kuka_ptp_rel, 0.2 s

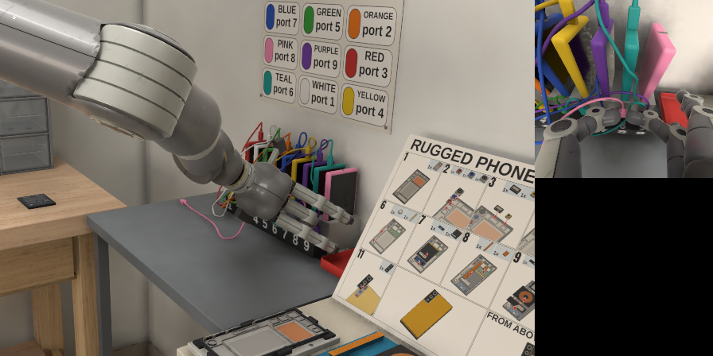R joints 77 102 62 105 23 -57 14, 703 -261 62, 77 -28 -57, -32 -95 3, 7, tips 0 -17 160, 30 94 176, 0 13 161, -30 95 176. Torso joints 914. Base. Camera -263 -810 473, 80 53 -29, 56 -83 4

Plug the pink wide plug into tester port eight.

PTP_REL {A1 0.01, A2 0.16, A3 -0.12, A4 -0.12, A5 -0.27, A6 0.08, A7 0.08}
GRIP(0.0)
